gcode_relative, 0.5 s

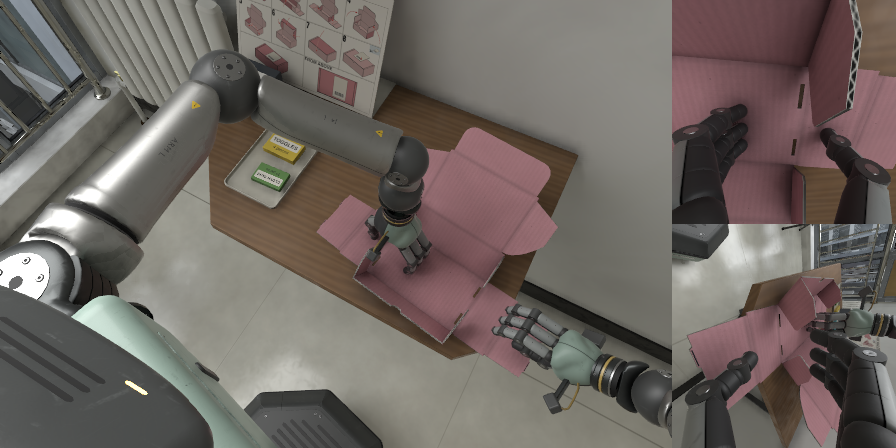R 523 -174 77, -3 83 -56, -6 56 83, 60, tips 0 -40 145, 23 38 146, 0 38 146, -23 38 146. L 536 110 20, 0 -1 -100, -7 100 -1, 84, tips 0 52 145, 23 -49 147, 0 -50 147, -23 -51 146. Base. Camera 185 -116 913, 31 35 -88, 68 -73 -6

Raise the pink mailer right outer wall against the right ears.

T1 G91 G1 X23.5 Y-51.5 Z-48.4 A-0.5 B0.8 C-0.3 S59.7
T2 G91 G1 X0.1 Y-0.2 Z0.0 A0.0 B0.0 C0.0 S84.4
